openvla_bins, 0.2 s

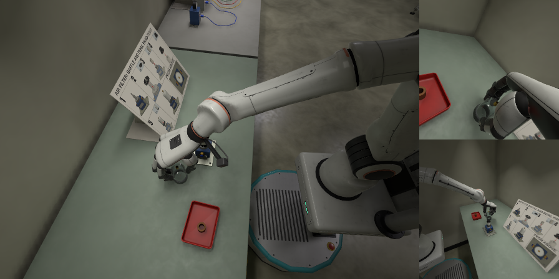R -106 111 686, 0 53 85, -97 19 -12, 42, tips 21 35 176, 34 98 178, 9 98 178, -14 57 86, -30 57 77. Base. Camera 722, 1 -53 -85

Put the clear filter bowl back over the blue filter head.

132 111 112 128 110 101 51 128 129 128 128 127 127 129 127 128 128 128 126 128 129 126 128 128 128
